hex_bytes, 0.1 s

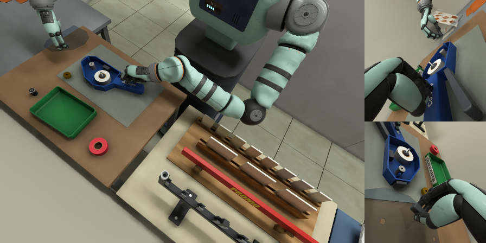R -361 568 563, 1 100 0, 28 -1 -96, 6, tips 13 30 104, 20 49 105, 5 49 105. L -115 592 438, -43 90 2, 90 43 -5, 0, tips 18 -37 67, 14 -43 105, 5 -37 62. Base. Camera 1483, 12 89 44, 99 -14 0

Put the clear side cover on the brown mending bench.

7EF7EC8918127FB7D7FFF800800800800800800800800800800800800800800800FFF800800800800800800800800800800800800
